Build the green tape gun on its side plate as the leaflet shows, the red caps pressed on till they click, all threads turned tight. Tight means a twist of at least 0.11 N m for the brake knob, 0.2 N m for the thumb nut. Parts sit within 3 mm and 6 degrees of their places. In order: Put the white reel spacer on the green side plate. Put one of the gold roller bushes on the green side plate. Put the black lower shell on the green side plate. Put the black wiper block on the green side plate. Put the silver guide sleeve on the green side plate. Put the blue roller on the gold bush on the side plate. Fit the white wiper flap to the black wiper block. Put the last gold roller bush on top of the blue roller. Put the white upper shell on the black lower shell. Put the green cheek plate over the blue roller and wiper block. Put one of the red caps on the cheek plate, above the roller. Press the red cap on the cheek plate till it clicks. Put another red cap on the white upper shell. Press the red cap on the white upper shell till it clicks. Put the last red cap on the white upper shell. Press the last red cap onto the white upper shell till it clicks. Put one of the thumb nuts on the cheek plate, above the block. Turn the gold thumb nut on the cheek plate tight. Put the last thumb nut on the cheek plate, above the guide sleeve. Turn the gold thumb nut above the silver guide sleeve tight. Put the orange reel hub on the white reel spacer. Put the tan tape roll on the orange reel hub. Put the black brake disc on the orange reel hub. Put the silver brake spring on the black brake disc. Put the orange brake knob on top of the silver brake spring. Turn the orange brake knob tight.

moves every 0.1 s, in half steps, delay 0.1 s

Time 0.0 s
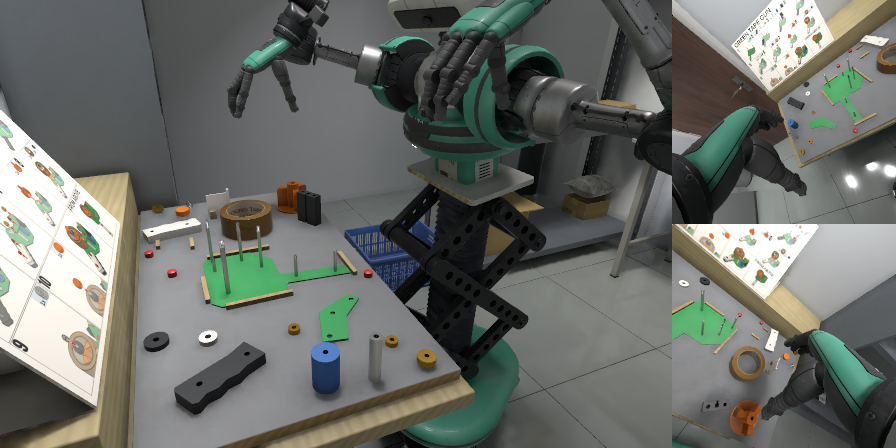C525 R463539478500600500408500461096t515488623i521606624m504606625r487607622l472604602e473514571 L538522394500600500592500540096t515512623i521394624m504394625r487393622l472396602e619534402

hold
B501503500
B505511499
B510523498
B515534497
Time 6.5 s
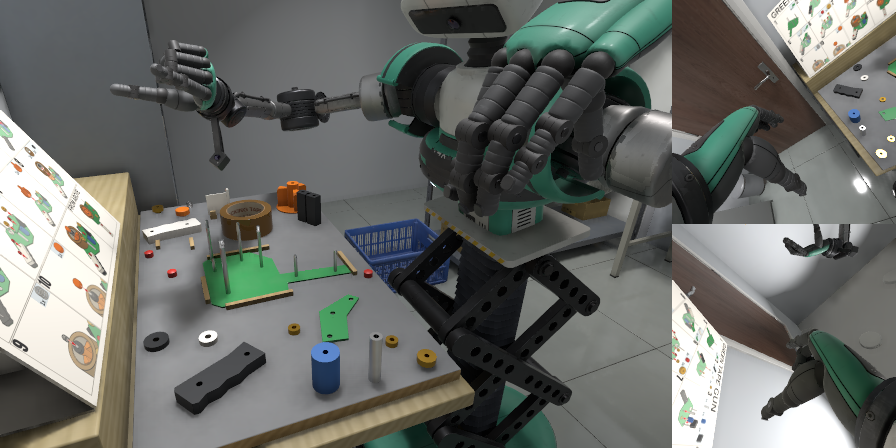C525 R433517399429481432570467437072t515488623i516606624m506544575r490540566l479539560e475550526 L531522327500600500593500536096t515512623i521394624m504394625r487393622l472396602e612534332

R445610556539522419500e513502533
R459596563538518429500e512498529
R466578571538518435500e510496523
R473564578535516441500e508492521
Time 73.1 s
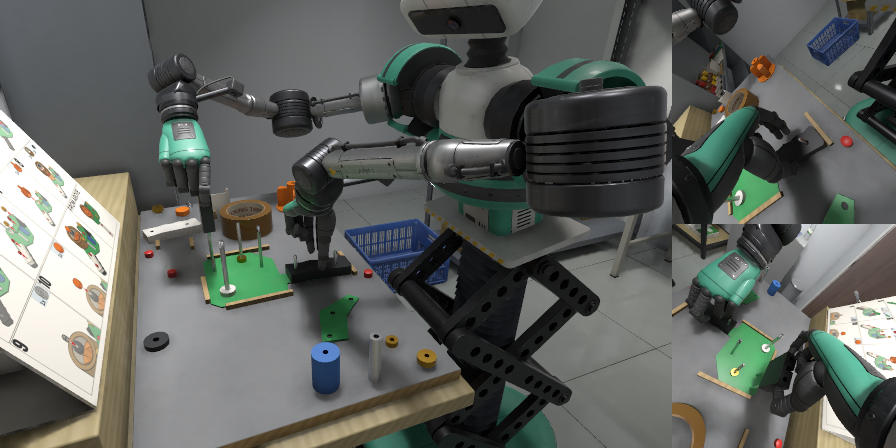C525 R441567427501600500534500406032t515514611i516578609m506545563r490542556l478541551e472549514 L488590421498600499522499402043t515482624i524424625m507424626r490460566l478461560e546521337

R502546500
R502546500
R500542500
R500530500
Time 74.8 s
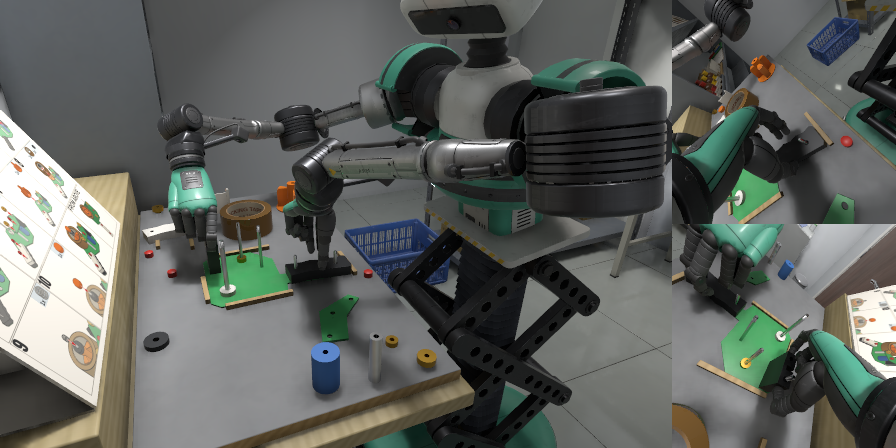C525 R441587427501600501534501406033t515514611i516579610m506545563r490542556l478541551e474558516 L488590421498600499522499402043t515482624i524424625m507424626r490460566l478461560e546521337

R500472500t500498504i500501504e496482500
R502454500t499498505i500502505
R500448500t499498505i500502505
R502458500t500498502i500503504m500499502r500499502l500500501
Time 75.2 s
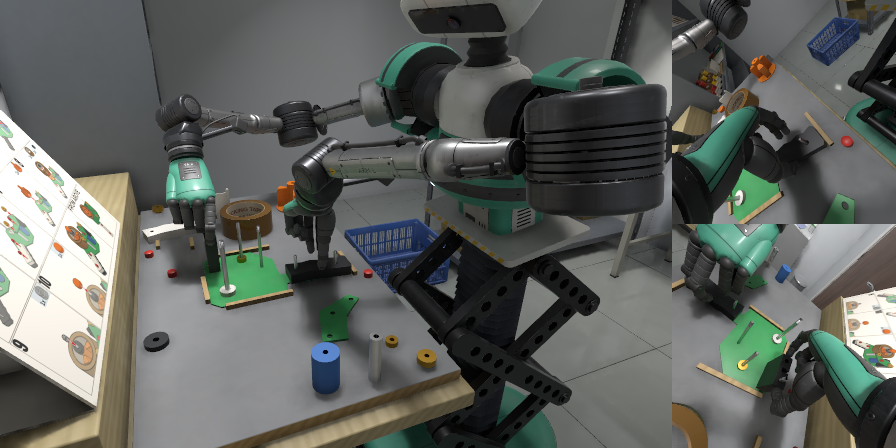C525 R441582427500600501534501406037t515511615i515580614m506545563r490542556l478541551e474555516 L488590421498600499522499402043t515482624i524424625m507424626r490460566l478461560e546520337

R500474500i500503502m500499506r500499504
Rt501499499l501498505
Ri500502500m500500506r500499507l500499503
Rm500500506l501497504
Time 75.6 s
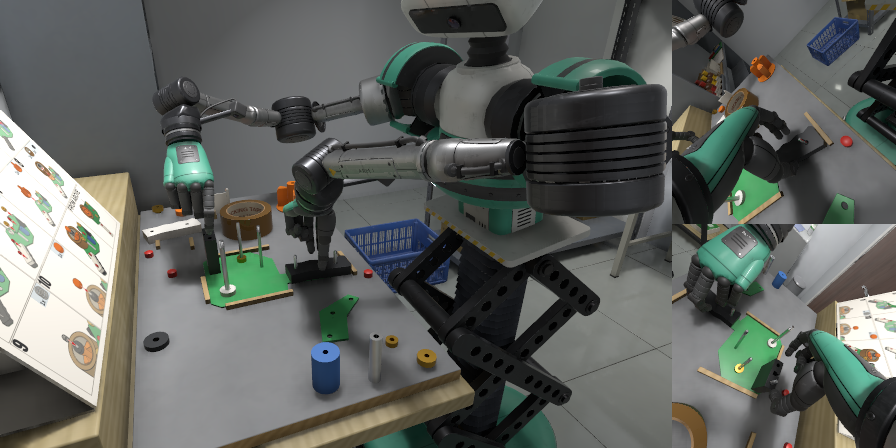C525 R441576427501600501534501406040t515509617i515584618m506544568r490541560l478540554e473553515 L488590421498600499522499402043t515482624i524424625m507424626r490460566l478461560e546521337

Rt500499500r500500501l500500502
Rt500497502i500503503m500500507
Rt502491505i503510506m499501521r500500499
Rt501485506i504514507m499522543r500500501l500500501
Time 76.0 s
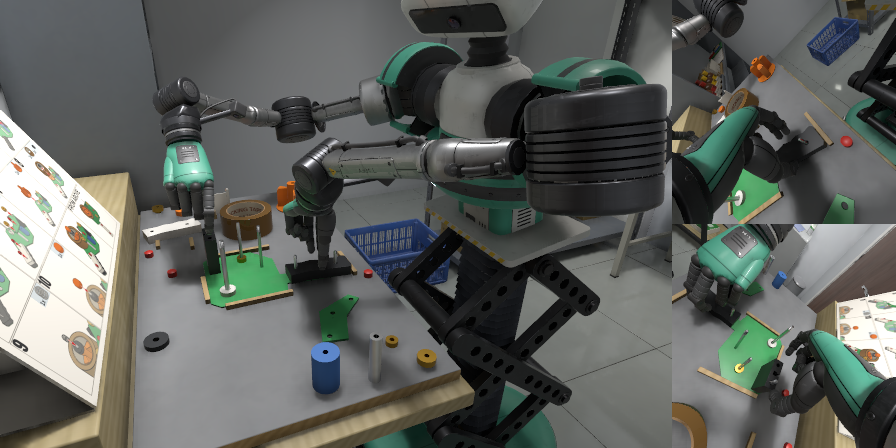C525 R441576427501600501534501406042t515508618i515586618m506544574r490541563l478539557e473553515 L488590421498600499522499402043t515482624i524424625m507424626r490460566l478461560e546521337

Rt497484504i507516504m500555546r500500502l501500502
Rt498488501i506508501m501555530r500500502l501499502
Rt500494500i504505500m501539511r500500502l501500501
Rm501519500l500500501
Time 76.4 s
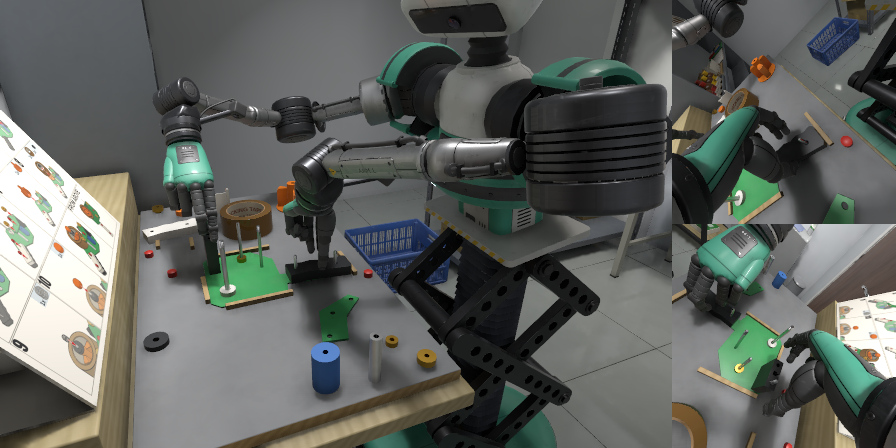C525 R441576427501600501534501406094t514490623i523604625m506594625r490541565l479539559e473553515 L488590421498600499522499402043t515482624i524424625m507424626r490460566l478461560e546521337

Rt501499500r500500501
hold
Lt500502500i500497500m500502499
Rl501500500 Lt500509501i498489501m499515491
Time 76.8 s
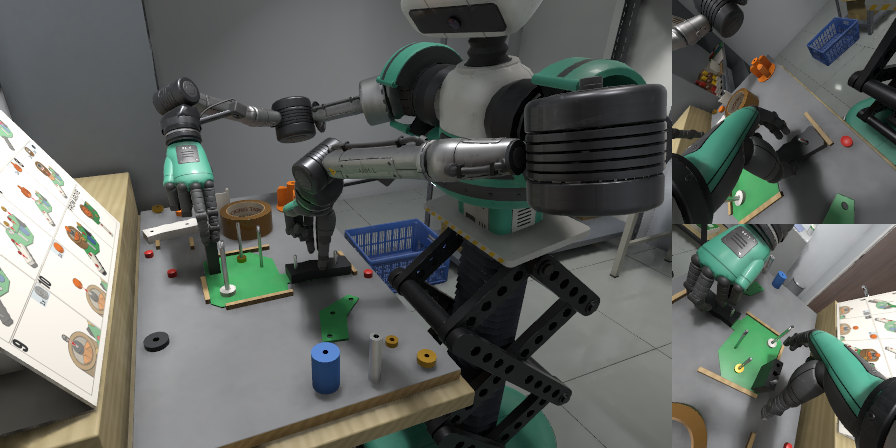C525 R441576427501600501534501406096t515488623i523606624m506606625r490541566l478539559e473553515 L488590421498600499522499402043t515482624i524424625m507424626r490460566l478461560e546521337

Lt500520501i495480501m498529474
Lt500526499i493475499m499529462
Lt500522497i494481497m499516463
Lm501505474
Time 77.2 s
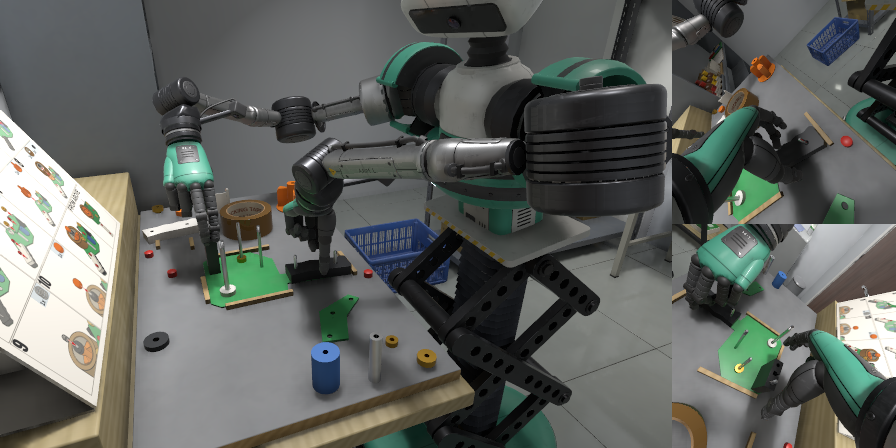C525 R441576427501600501534501406096t515488623i523606624m506607625r490541566l479539559e473553515 L488590421498600499522499402057t515500626i520405627m505451601r490460566l478461560e546521337

Li498496499m501502490
Lm501501494
hold
R500498500t500502501i500494501m500497500 L500496500t500492502i499502501
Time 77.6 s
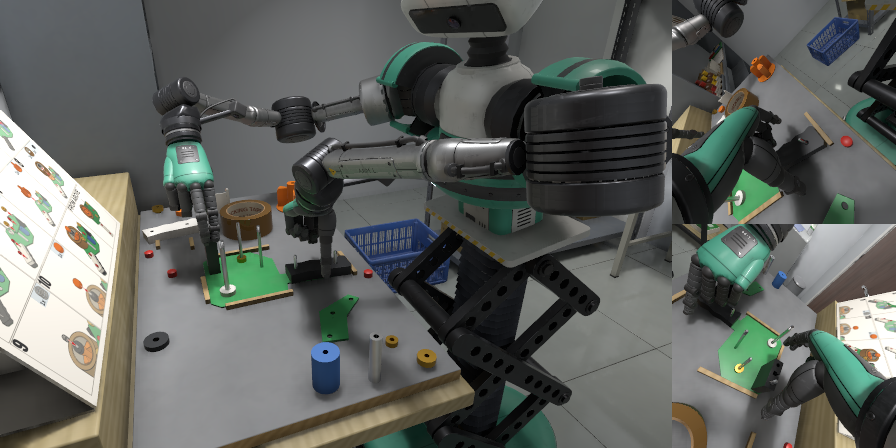C525 R441576427501600501534501406096t515488623i523606624m506607625r490541566l479539559e473553515 L488590421498600499522499402072t515512623i516395624m506457577r490460566l478461560e546521337

R500492504t500507501i500488501m500492500 L502474496t500486502i499506501
R499484510t500511501i500485501m500488500 L503450488t501484500i500511501
R499480512t500512501i500488500m500488500 L511442463500500498500t500487495i500513499e540488481
R499480512t500512500i500488500m500488500 L520450435501498494500t500489489i500512494e559494473
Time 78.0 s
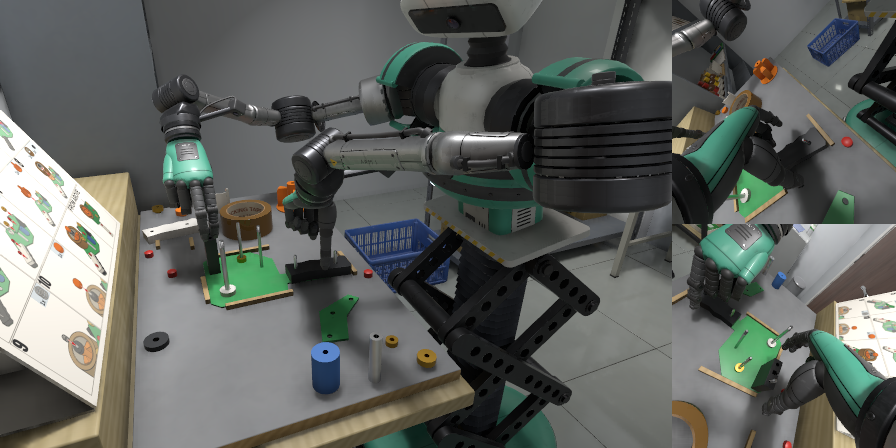C525 R441575428501600501534501406087t515494624i523594625m506599625r490541566l479539559e473552515 L488585420498600499522500403056t515500624i515402625m506457574r490460566l478461560e548519336

R497482514t499512500i500488500m500488500 L525470416503498492500t501489484i500512486e569510470
R497482516t500512500i501488500m500488500 L528486408503498492500t501491487i501512484e571516472
R496490524t500512500i501488500m500488500 L530500406501498490500i501510488e570522476
R495490530500498500500t500511500i500488500m500488500 L528500406501498490500t500496497i501503495e564520481
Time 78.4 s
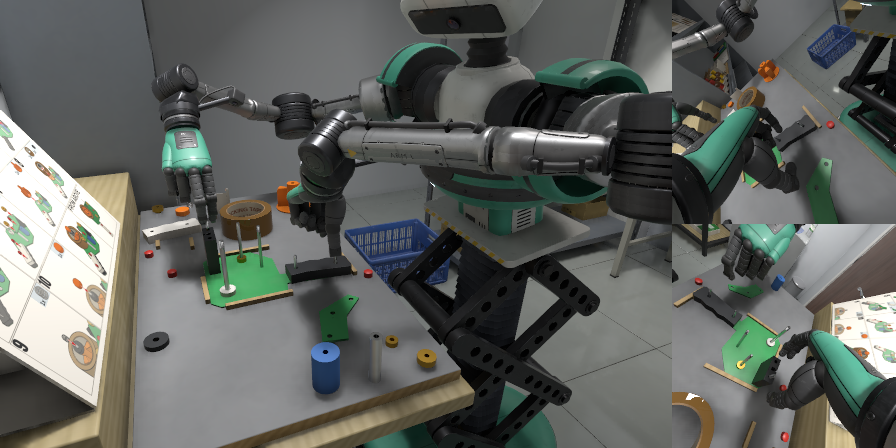C525 R440571431500600501534501406058t515509624i523579625m506584625r490541566l479539559e473551517 L494578403502600501524500403032t516486610i515420613m506457574r490460566l478461560e562521330

R493492534t500510500i500488500m500488500 L526500404501500492500t500496499i500503499
R493496536t500510500i500495500m500488500 L526502404501498492500i500503499
R493494536t500510500i500496500m500495500 L528502404501498490500t500499500i500502500
R493494536498498500500t500504500i500498500m500495500 L528502404501498490500t500498499i500503499
